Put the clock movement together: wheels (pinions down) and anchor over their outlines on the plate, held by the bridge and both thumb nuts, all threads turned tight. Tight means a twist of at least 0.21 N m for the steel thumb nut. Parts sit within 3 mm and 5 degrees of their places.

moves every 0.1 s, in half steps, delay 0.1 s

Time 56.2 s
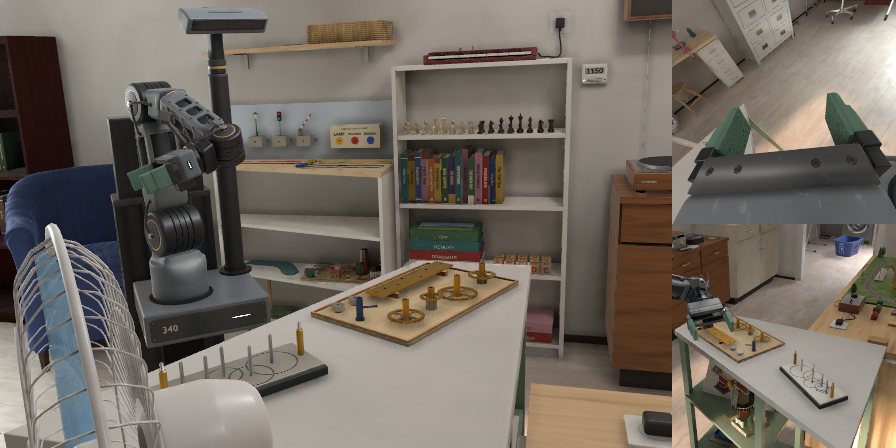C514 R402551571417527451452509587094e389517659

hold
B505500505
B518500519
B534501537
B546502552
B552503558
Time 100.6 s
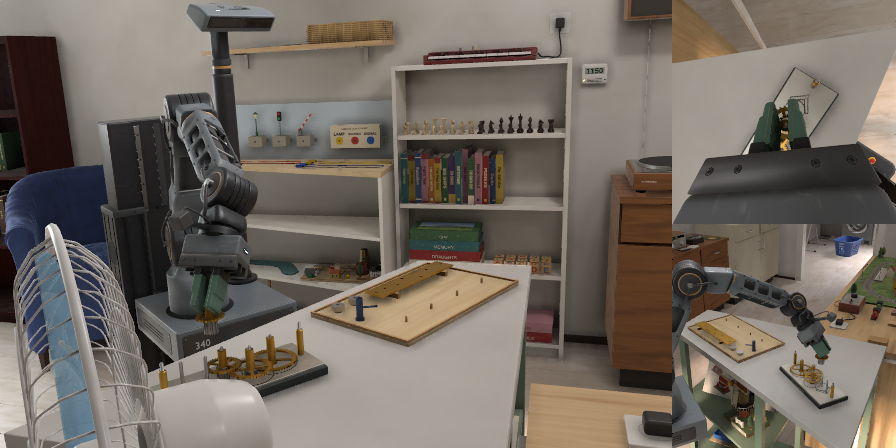C514 R444589487482577439404500529013e425524593

R493530493498502500500
R500518500
hold
R500500500
hold
R500500500
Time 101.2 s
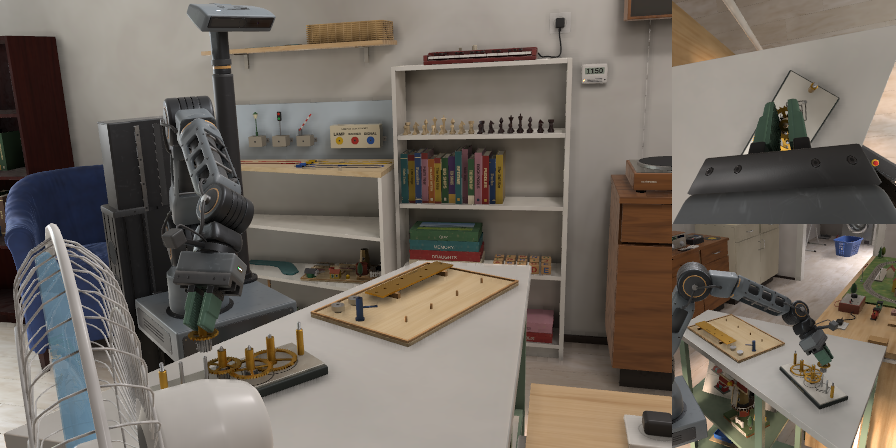C514 R443593486481577439404500530013e426524592

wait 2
R500508500
R498516502
R498522502
R498524502
R500534500
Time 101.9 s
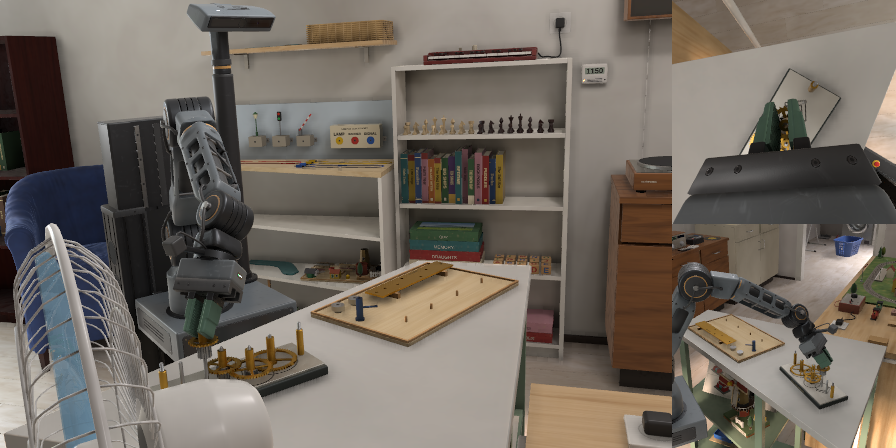C514 R443598487481577439404500529013e426525591

R500544500
R500546500
R500540500
R500530500
R500518500
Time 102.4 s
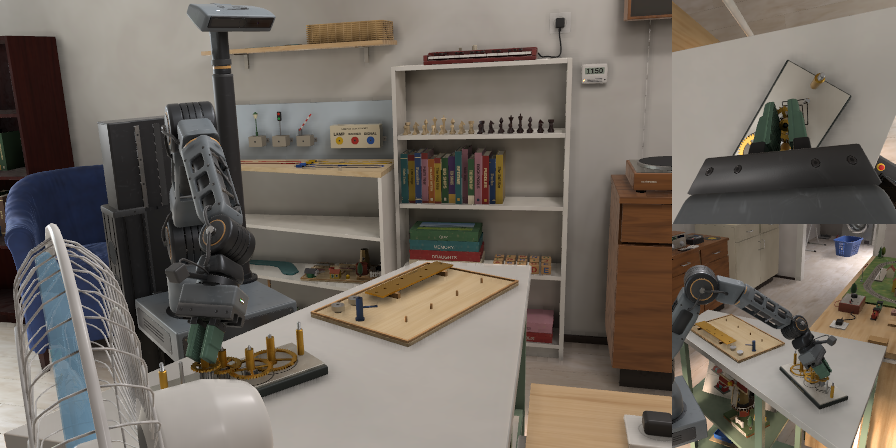C514 R443608486481577439404500530013e427527587

R500508500
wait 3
R500500500500500500510
R500500500500500500509
hold
hold
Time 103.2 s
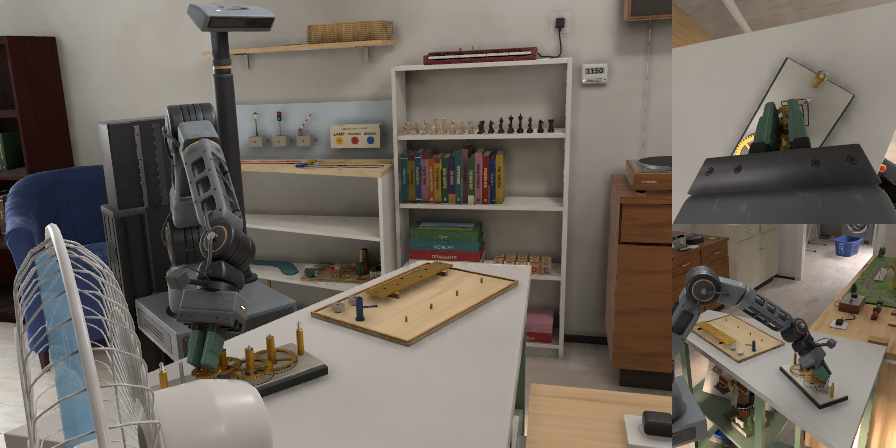C514 R443609486481577439404500529014e428528586

hold
hold
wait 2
R500486500
R502470502
R507442505
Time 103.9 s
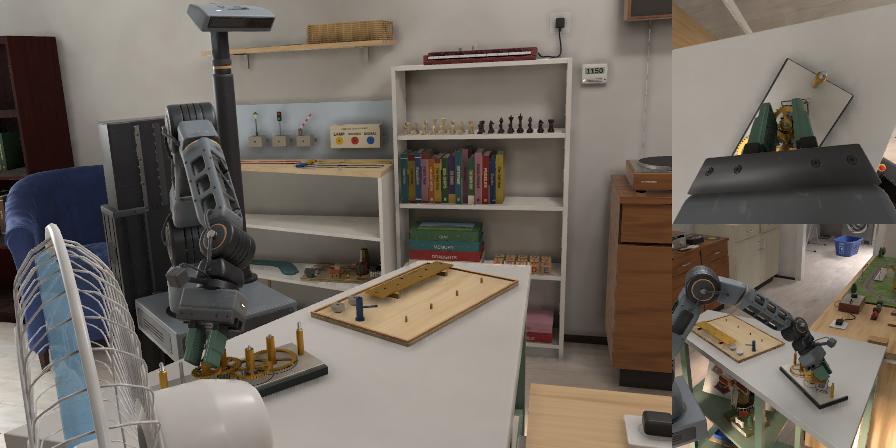C514 R443606487481577439404500529022e427527587

R521426511502500498512
R551432525503502492500
R581454541504502486500
R598472550504500484500
R602482550504500482500
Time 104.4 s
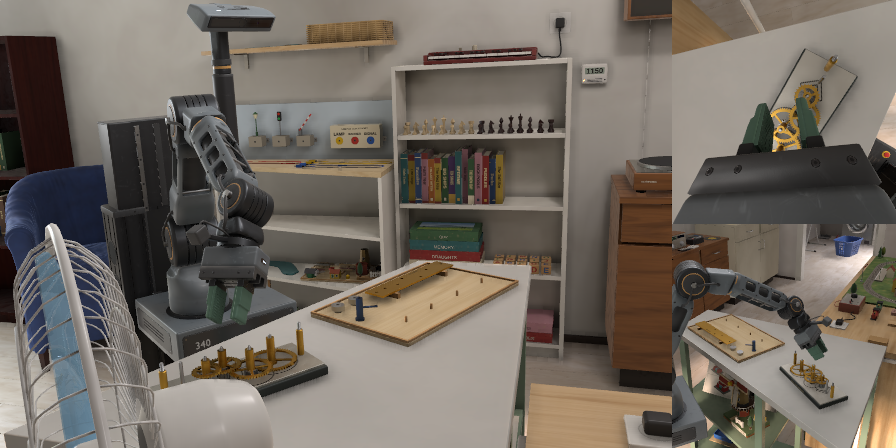C514 R458592494487580441405507530034e428523595

R604486550507500481500
R604490554512500483500
R598496564520498487500
R593502573526498489500
R584504582529498494500
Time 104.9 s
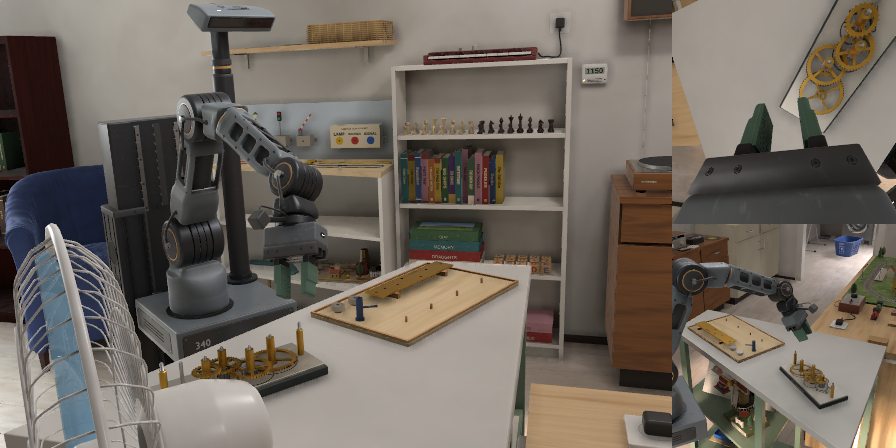C514 R485590510499588452406516531034e434523599

R579508589533498496500
R570512598533500496500
R559514603533500498500
R548514607532500500500
R540516610532500500500
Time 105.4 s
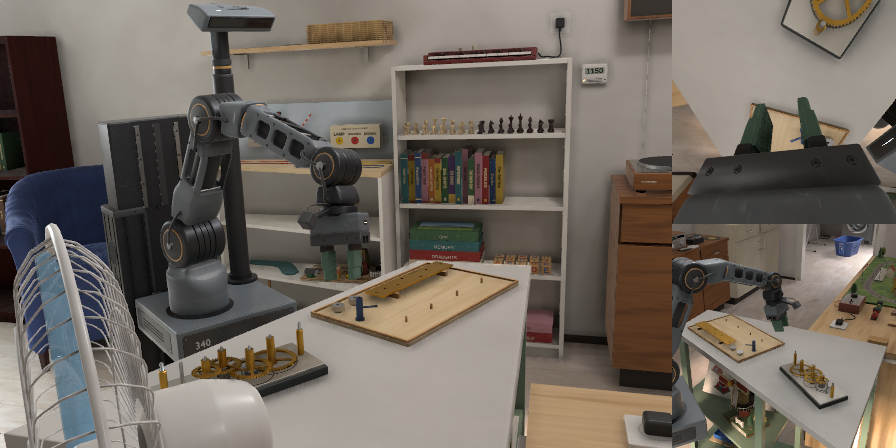C514 R502593536501598478407509534034e440524602

R529518613530500502500
R520522608526500501500
R513532582520502503500
R507538553514502502500
R503540525
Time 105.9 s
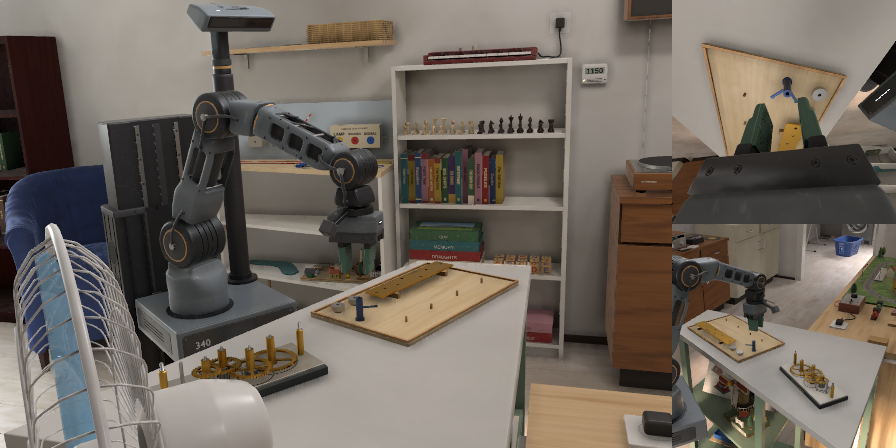C514 R508599560500600498407500536034e441523606

R501534508504500501500
R500520502
hold
hold
hold
